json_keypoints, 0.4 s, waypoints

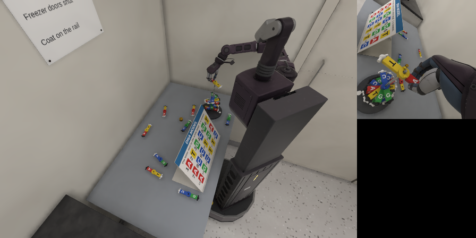R 452 -37 1053, 0 0 -100, -15 99 0, 14, tips 14 25 105, 19 52 105, 6 51 105, -9 36 47, -18 35 43. Base. Camera -351 510 1752, 62 -22 -76, -38 -92 -5
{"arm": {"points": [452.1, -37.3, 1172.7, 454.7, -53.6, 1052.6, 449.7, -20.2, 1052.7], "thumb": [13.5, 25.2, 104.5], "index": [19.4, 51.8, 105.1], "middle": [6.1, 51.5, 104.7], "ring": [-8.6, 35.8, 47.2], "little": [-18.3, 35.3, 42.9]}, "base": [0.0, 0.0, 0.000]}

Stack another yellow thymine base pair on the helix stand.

{"arm": {"points": [452.2, -37.4, 1099.9, 453.8, -47.0, 979.9, 450.8, -26.9, 980.0], "thumb": [14.3, 43.9, 98.3], "index": [18.3, 43.4, 102.4], "middle": [4.9, 40.2, 99.3], "ring": [-8.7, 36.0, 47.2], "little": [-17.8, 34.9, 43.3]}}
